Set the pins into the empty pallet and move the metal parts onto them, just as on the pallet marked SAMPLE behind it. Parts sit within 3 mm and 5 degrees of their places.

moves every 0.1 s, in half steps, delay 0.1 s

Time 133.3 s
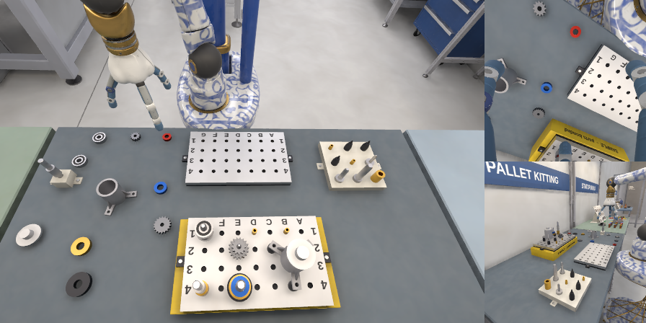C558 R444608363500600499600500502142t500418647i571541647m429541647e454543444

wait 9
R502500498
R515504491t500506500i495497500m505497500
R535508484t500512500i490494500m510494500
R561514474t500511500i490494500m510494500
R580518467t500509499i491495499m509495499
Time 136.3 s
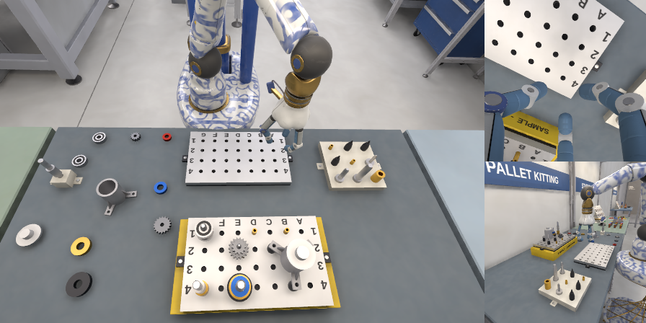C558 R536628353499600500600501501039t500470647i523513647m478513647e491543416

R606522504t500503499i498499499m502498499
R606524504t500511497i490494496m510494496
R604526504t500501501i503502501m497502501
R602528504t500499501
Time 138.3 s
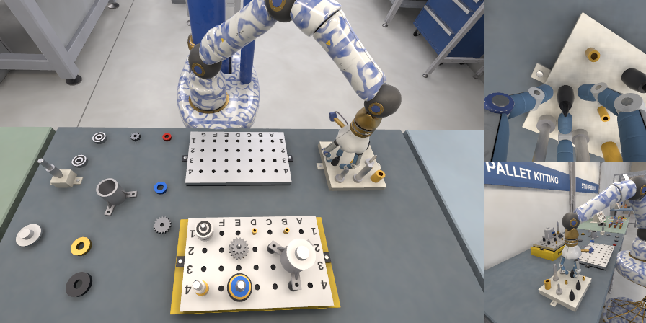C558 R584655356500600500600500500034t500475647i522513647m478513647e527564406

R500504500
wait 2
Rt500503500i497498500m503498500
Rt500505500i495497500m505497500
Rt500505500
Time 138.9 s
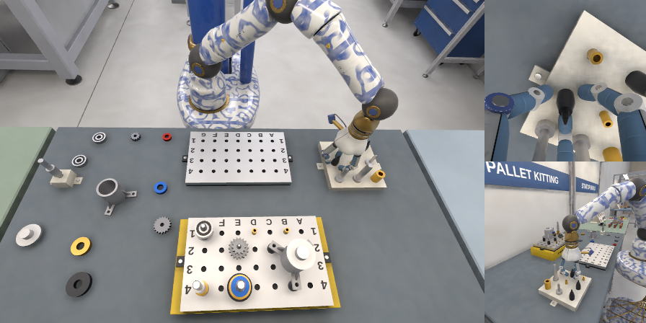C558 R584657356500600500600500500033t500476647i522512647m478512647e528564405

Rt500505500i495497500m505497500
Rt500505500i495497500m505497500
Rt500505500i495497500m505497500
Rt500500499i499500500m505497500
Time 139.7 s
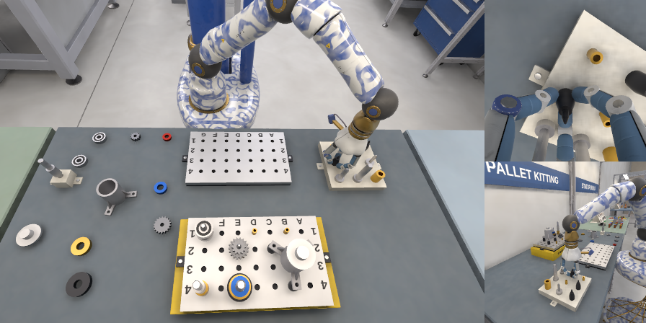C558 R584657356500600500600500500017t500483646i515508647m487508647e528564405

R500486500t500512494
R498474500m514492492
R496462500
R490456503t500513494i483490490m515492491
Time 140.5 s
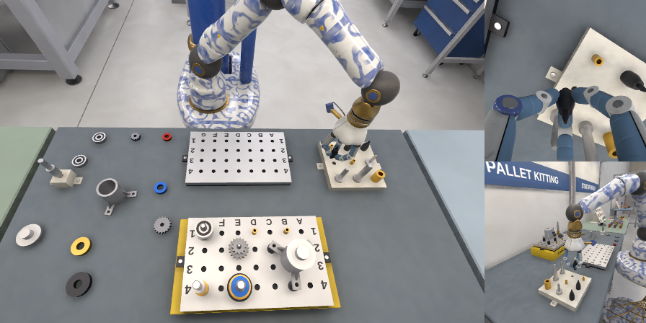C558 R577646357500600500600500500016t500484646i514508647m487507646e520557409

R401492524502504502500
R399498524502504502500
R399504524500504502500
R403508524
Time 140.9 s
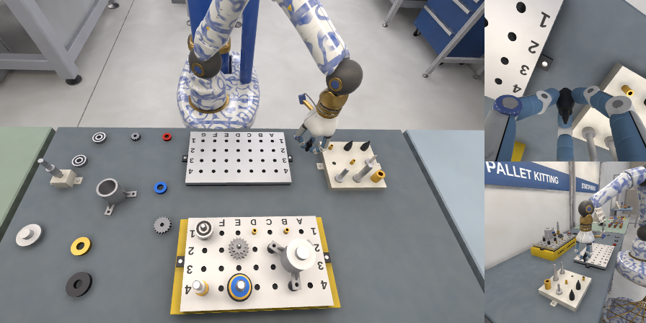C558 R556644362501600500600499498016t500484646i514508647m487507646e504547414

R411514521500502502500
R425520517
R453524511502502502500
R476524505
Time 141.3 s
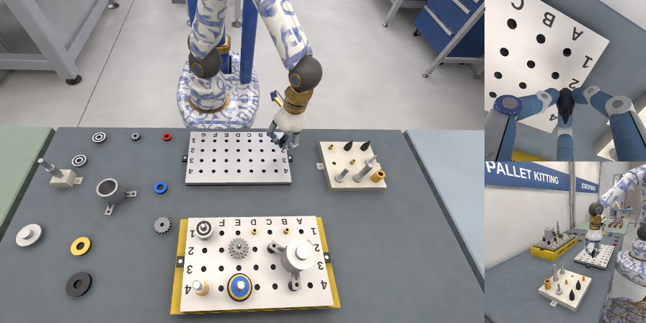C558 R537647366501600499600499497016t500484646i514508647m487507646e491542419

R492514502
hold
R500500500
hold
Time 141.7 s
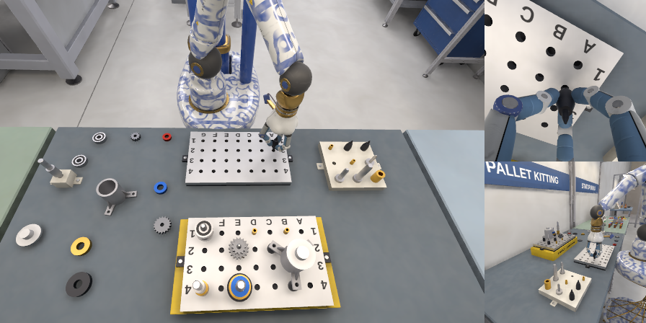C558 R534651367500600500600500496016t500484646i514508647m487507646e491542419

hold
R500506498
R500512494502500500500i479485485
R500512496
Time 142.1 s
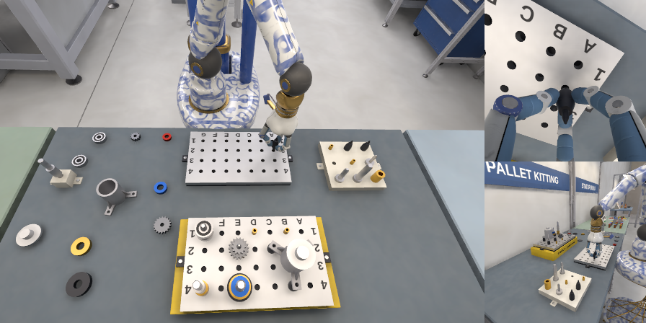C558 R534652367500600500600500496016t500484646i514508647m487507646e492543418

R500510498
R500508500
R500508500
R500512500e514502499
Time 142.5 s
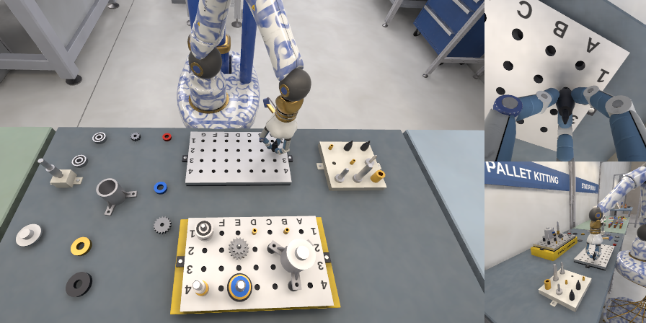C558 R534654366500600501600500496016t500484646i514508647m487507646e494543417

R500514500
R500510500
R500504500
R500502500
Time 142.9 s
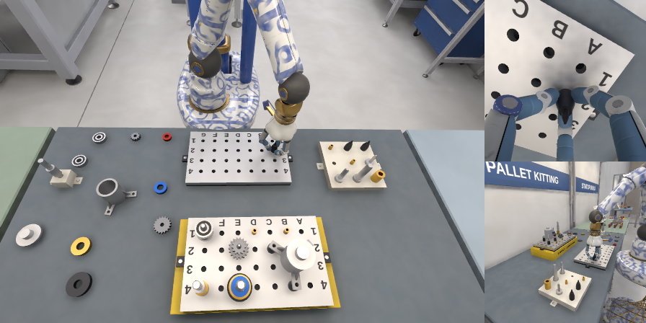C558 R534657366500600501600500496016t500484646i514508647m487507646e496544417

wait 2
Rt500513494i484489490m515492491
Rt500504498i494496497m505497497
Rt500499500i501500500m499500500
Rt500499500i501500500m499501500
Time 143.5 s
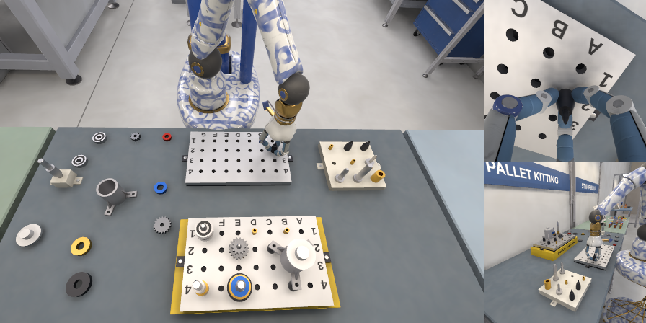C558 R534657366500600501600500496017t500483646i515509647m486508646e496544416

Rt500498500i501501500m499501500
Rt500498500i501501500m498501500
Rt500494500i505503500m494503500
Rt500494500i506503499m494504500
Rt500496500i504502499m495503500
Ri502501500
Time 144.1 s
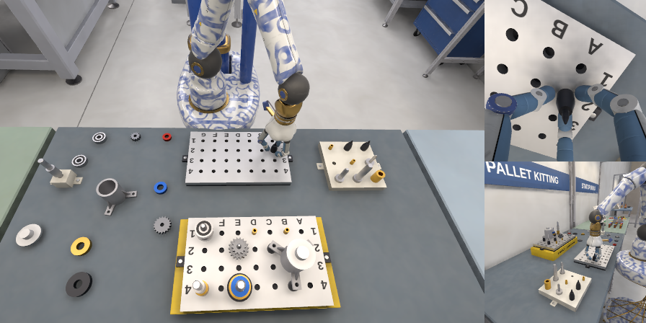C558 R534657366500600501600500496029t500477647i520511647m481511646e496544416

hold
hold
R500480500
R500458500
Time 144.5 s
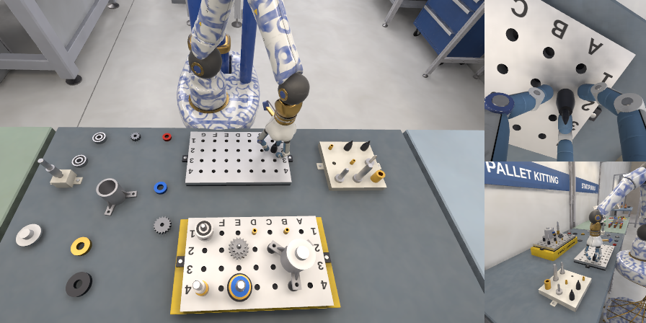C558 R534657366500600501600500496034t500475647i522512647m479512646e496544416

R500436500
R500424498
R500434500502500502500
R500454500
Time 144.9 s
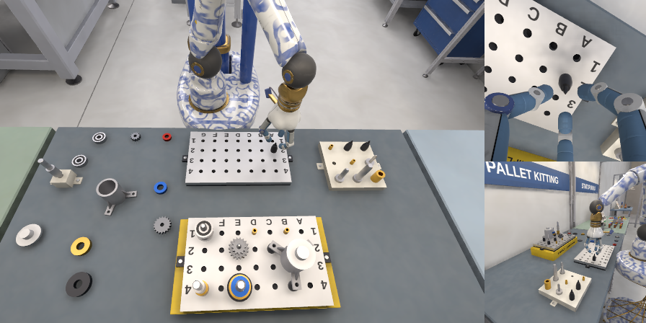C558 R534643366500600501600500496034t500475647i522512647m479512646e489541420

R500478498
hold
R500500500
hold
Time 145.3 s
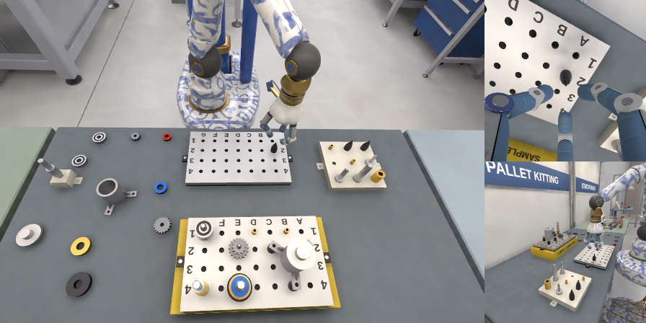C558 R534638366499600502600501496034t500475647i522512647m479512646e487541421

hold
B498504500
B495511500
B491519500
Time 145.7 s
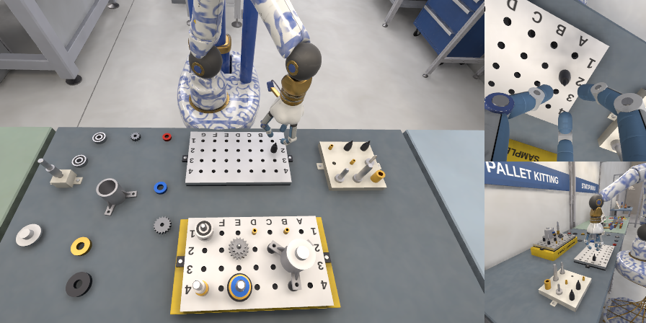C558 R535638367499600502600501496034t500475647i522512647m479512646e488541422

B488526500
B487531500
B485534500
B484534500
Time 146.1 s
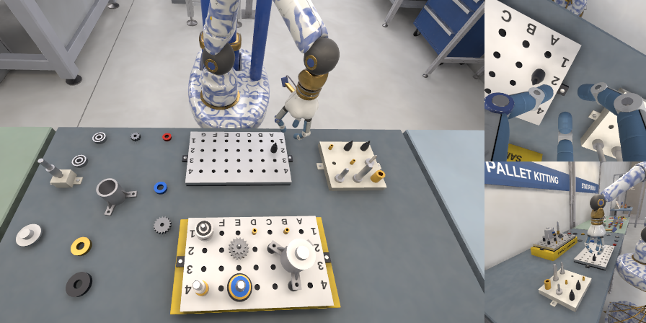C558 R547638372499600502600501496034t500475647i522512647m479512646e498541426

B485533501
B486531501
B488527500
B491520500
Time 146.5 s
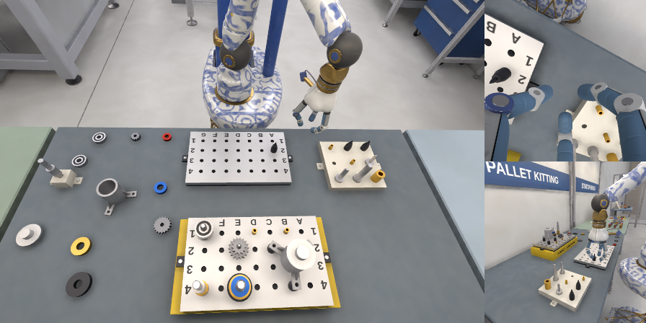C558 R561638379499600502600501496034t500475647i522512647m479512646e512541433

B495512500
hold
hold
hold
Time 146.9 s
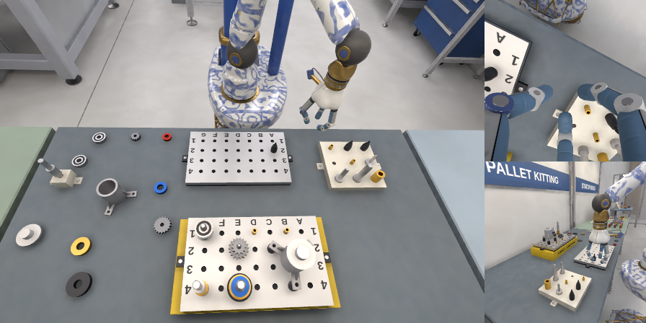C558 R565638381499600502600501496034t500475647i522512647m479512646e518541436

hold
R508486494t500499500m499501500
R519474483500502500500t500497500i502502500m497502500
R542472465500510500500t500497500
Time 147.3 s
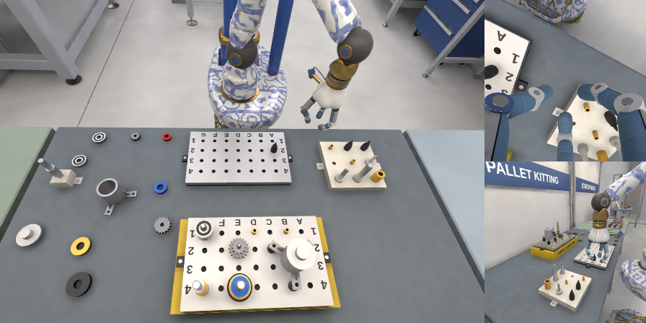C558 R566636380499600502600501496034t500475647i522512647m478513646e518541436

R563478448500516500500m498501500
R577486439498522500500
R580494435498526500500
R580498433498528500500
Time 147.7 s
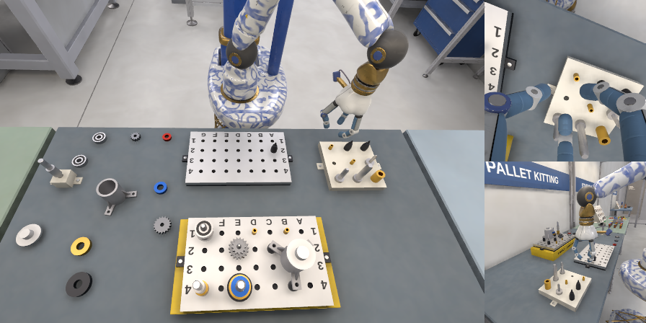C558 R580632369499600502598502482039t500472647i524514647m476514647e530545430

R582502431498530498500
R582504433498530498500
R580508433496528498500
R580520435496528498500
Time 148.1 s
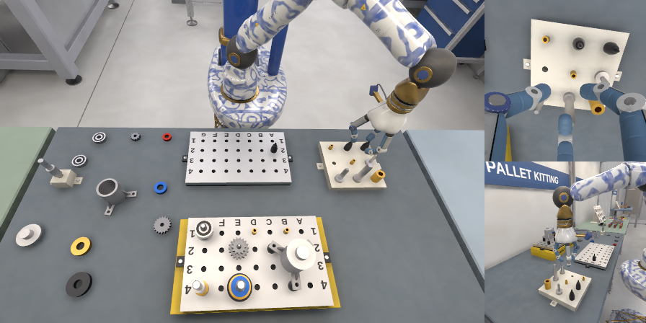C558 R598632355498600502592502462039t500472647i524514647m476514647e547556418

R576534437498526496500
R561550448498520496500
R542560463498514498500
R523554481498508498500
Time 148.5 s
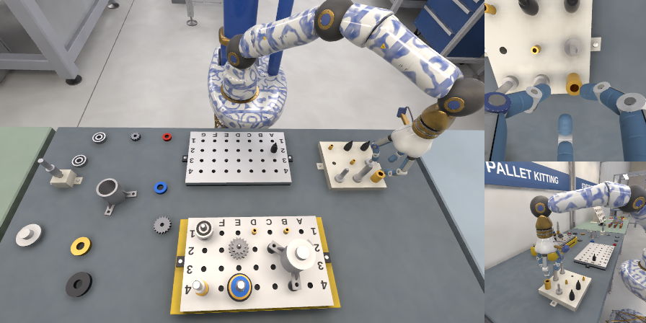C558 R612640343499600501585501447040t500472647i524514647m476514647e559574405

R510542491
R502520498
hold
hold
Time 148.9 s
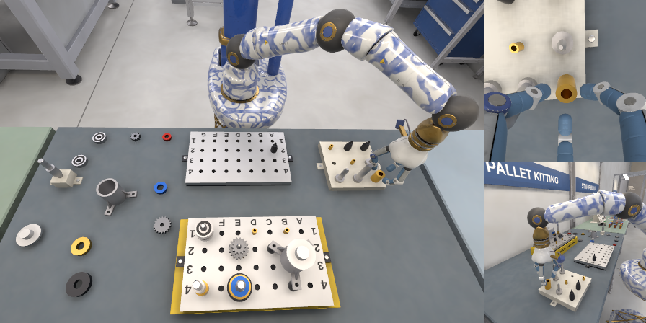C558 R614648341500600501583501445040t500472647i524514647m476514647e562579402

hold
hold
R500514502e508502508
R500530504
R500532504
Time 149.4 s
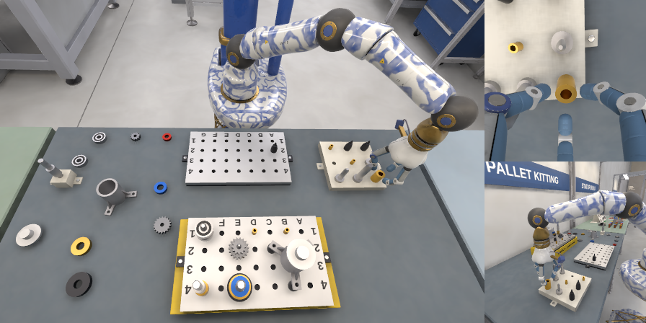C558 R614649341500600500583500445040t500472647i524514647m476514647e563579403

R500524502
R500514502
hold
hold
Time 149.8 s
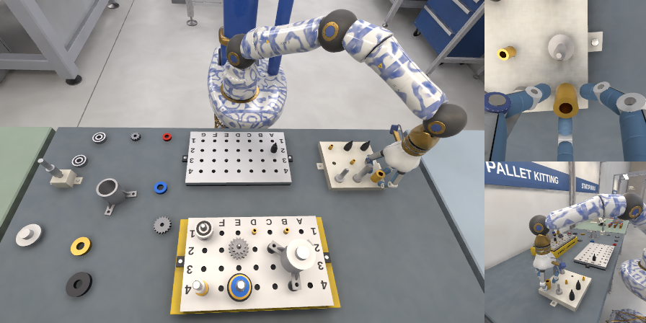C558 R615654342500600500583500445040t500472647i524514647m476514647e564580404

hold
Rt500505500i495497500m504498500
hold
Rt500505500i495497500m504498500
Rt500505500i495497500m504497500
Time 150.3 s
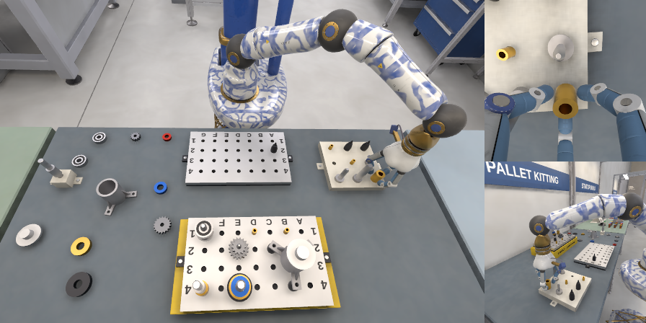C558 R615654342500600500583500445032t500477647i520512647m479512647e564580404

Rt500505500i495497500m504497500
Rt500505500i495497500m504497500
Rt500501500i498498499m501499500
Rt500507497i490494495m509495496
Rt500513493i482489489m517490490
Rt500518491i477487486m522488487
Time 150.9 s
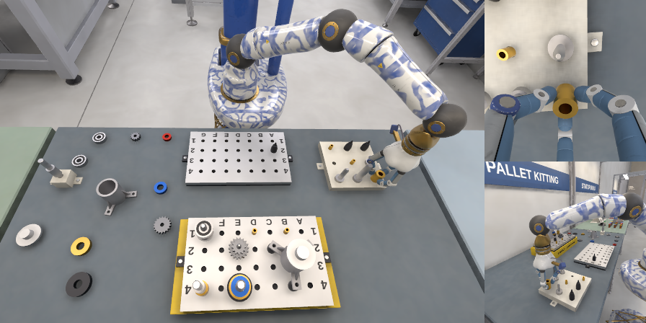C558 R615654342500600500583500445024t500480647i517510647m482510647e564580404

R500492500i478487486
R500478500t500511494i485490491m515492492
R500460498t500511495
R498444498
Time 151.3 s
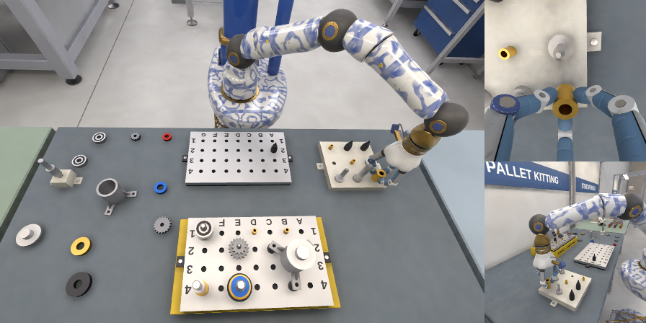C558 R615653342500600500583500445022t500482646i516510647m483510646e563580404

R490426501t500513494i483490490m517491491
R478410501t500515493i480489489m519490490
R458410500t500517492i478488487m521488488
R438422502
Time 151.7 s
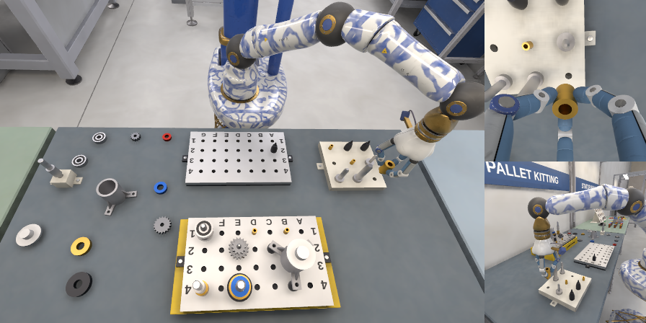C558 R612637342500600500583500445022t500481646i516510647m483510646e560575404

R418440503500500500500i479487487
R402458504
R396476504
R392488504e448450533
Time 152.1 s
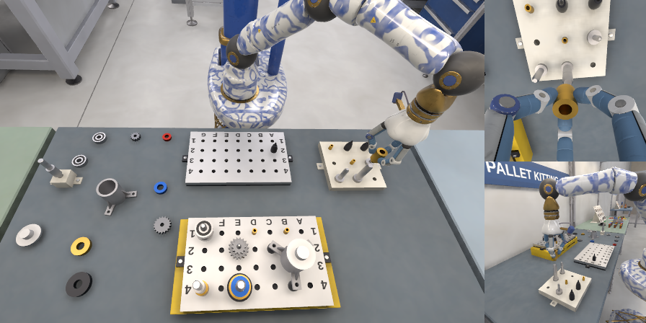C558 R596624342501600500583499445022t500482646i516510647m483510646e549562409

R390496504
R390498506502498502500
R390498504
R392498504
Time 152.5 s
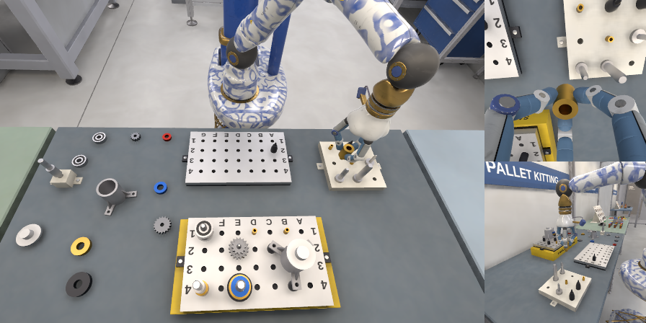C558 R572623343501600500584499445022t500482646i516510647m483510646e537552416

R392498504
R390498504
R392498504500498502500
R392498504
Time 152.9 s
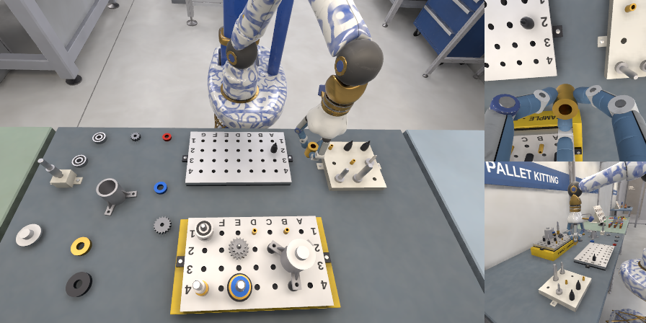C558 R548623344500600500584500445022t500482646i516510647m483510646e526546420

R392498504
R392498504
R392498504
R392498502
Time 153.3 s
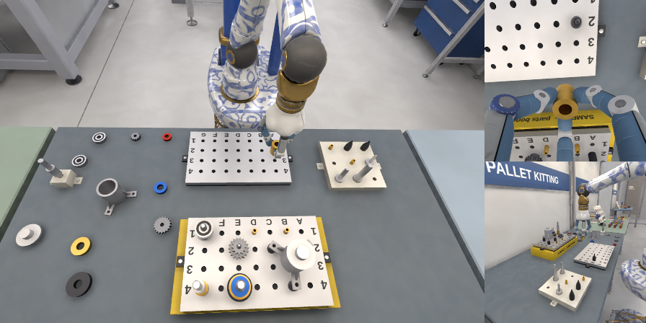C558 R524623344500600500584500446022t500482646i516510647m483510646e517543423

R392498502502498500500e486500497
R394500502
R396508504
R396520504500500502500
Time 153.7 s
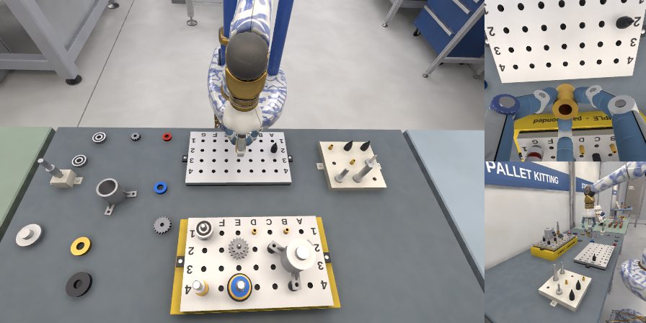C558 R501623345501600501585500447022t500482646i516510647m483510646e513543423

R406538504
R420558503
R440572504
R460582502
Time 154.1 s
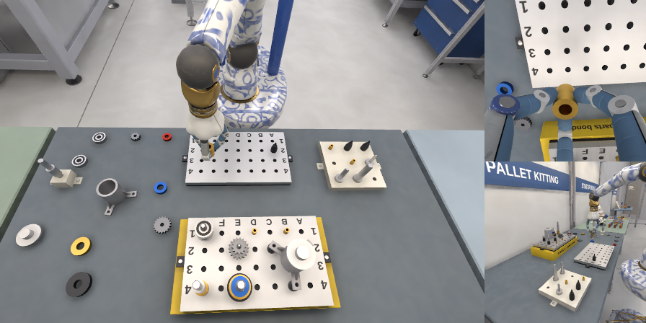C558 R480631346500600501585500447022t500482646i516510647m483510646e510545417

R480574501
R492552500
R500528502
hold
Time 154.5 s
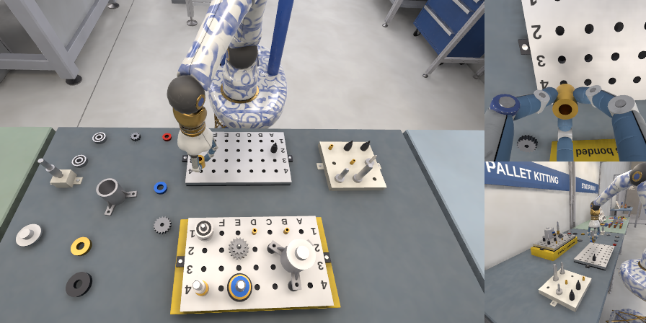C558 R474647346500600501585500447022t500482646i516510647m483510646e509548409

R502502500
hold
R500498500i480486487m521489488
R498500498e506502496
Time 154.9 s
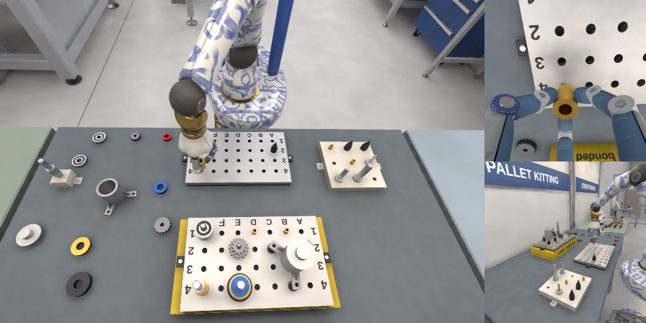C558 R475648346500600501585501447022t500482646i516510647m483510646e509548408

R496508496e505506490
R496512494e503506490
R496508498
R498504500
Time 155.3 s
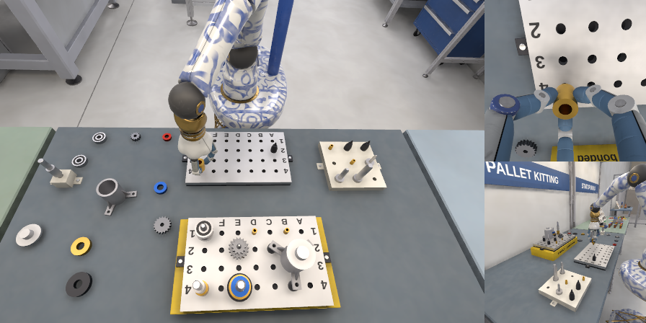C558 R474650345500600501585501447022t500482646i516509647m483510646e510549407

R500504500
R502506500
R500506502
R500508502
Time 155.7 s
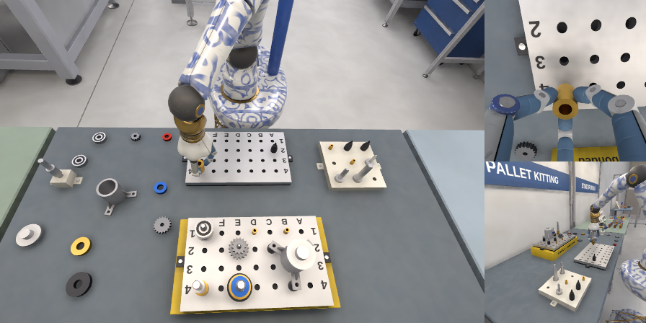C558 R474651345500600501585501447022t500482646i516509647m483510646e510550406

R500514500
R500514500
R500508500
hold
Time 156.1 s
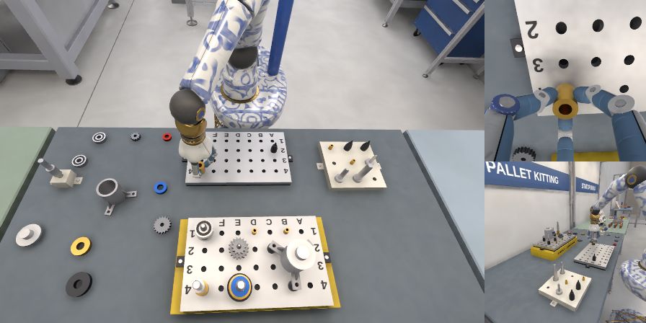C558 R474654345500600501585501447022t500482646i516509647m483510646e510550405

hold
R500500500t500512494i484490491m516491491
Rt500504498i494497497m506497497
Rt500499500i501500500m499500500
Rt500499500i501501500m499501500
Rt500498500i501501500m499501500
Rt500498500i502501500m498501500
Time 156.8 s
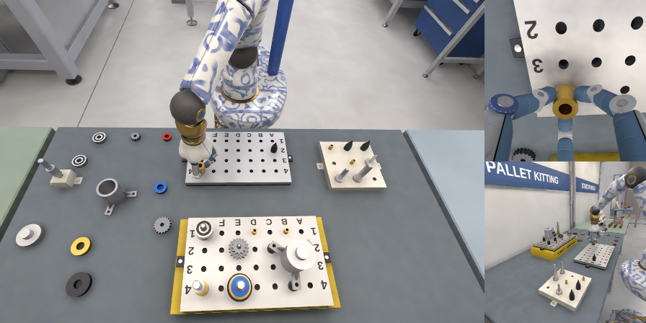C558 R474654345500600500585501447027t500479646i518511647m481511646e510550404

Rt500495500i505503500m495503500
Rt500494500i506503500m494503500
Rm496502500
hold
hold
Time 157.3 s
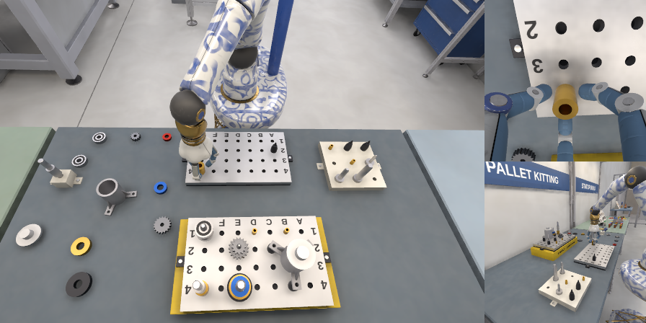C558 R474654345500600501585501447038t500473646i524514647m476514646e510550404

hold
R500484500
R502464500
R512442501
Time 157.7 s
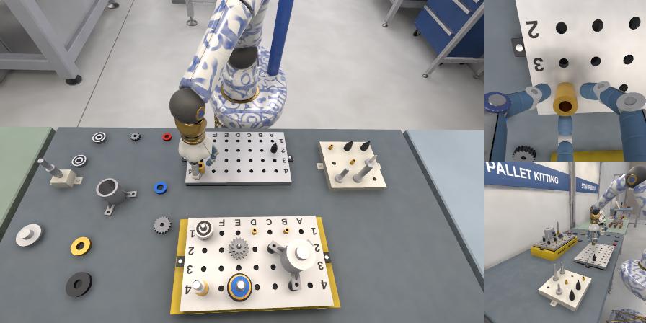C558 R474652345500600501585501447040t500472646i525514647m476514646e510550405

R526428504
R551430511500498500500
R575442518
R593462523
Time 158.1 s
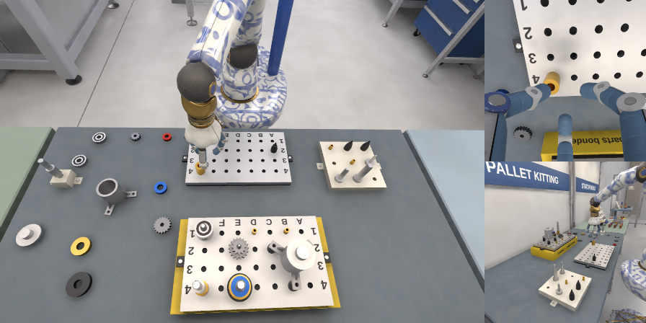C558 R482638347499600500585500448040t500472646i525514647m476514646e510545415

R602478524
R606490524502498500500
R608498524
R608500524500498498500
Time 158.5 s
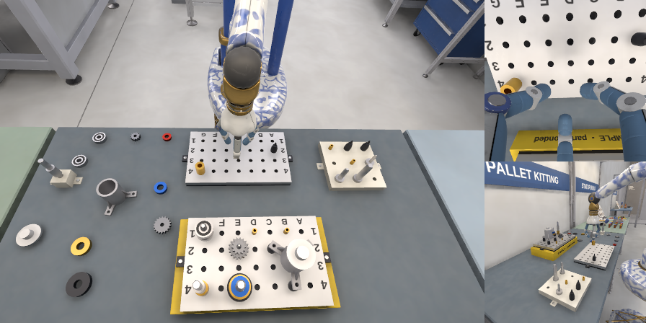C558 R504633352499600500586501448040t500472646i525514647m476514646e511542427

R606500526500498498500
R606500526
R606500524
R606500524500498498500
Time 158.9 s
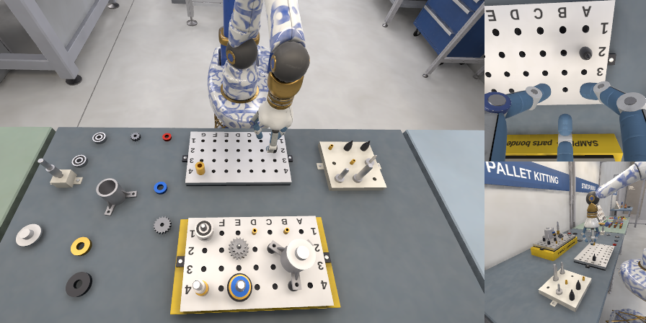C558 R528633358499600500586501449040t500472646i525514647m476514646e512541431

R606500524
R606500524500498498500
R606502524e540506496
R606504524502498498500
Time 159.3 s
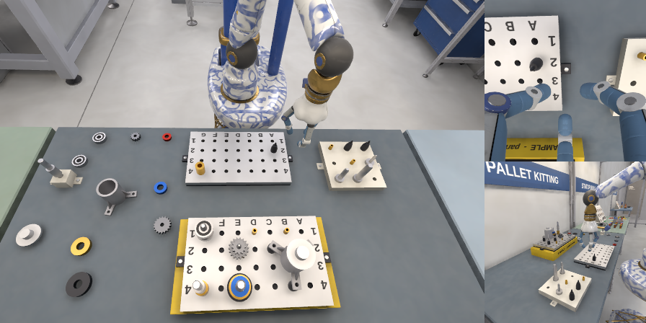C558 R551633363499600500587500450040t500472646i525514647m476514646e517541431

R606510524
R599524522500498500500
R591540521
R573558518
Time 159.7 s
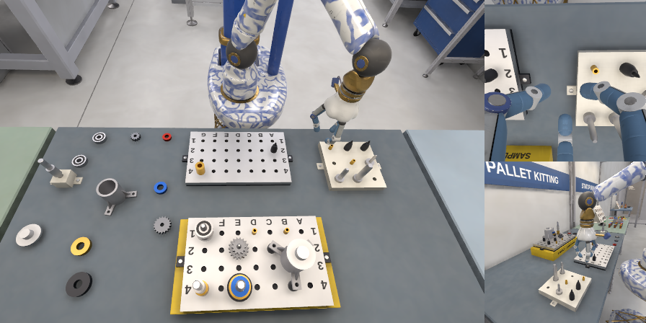C558 R573637368499600500587501451040t500472646i525514647m476514646e528544429

R549568511
R524560505
R508544502
R498524500
